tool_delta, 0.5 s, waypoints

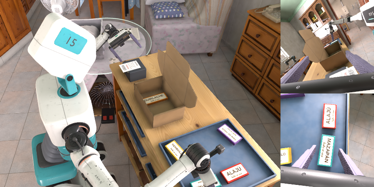R 274 950 451, 32 94 10, 31 0 -95, 78. L -58 829 1166, 50 7 -86, -80 40 -44, 128. Base. Camera 1856, 0 71 71, 100 0 0

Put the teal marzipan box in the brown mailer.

R489499530500500500500 L500500500500500500500 B500500500
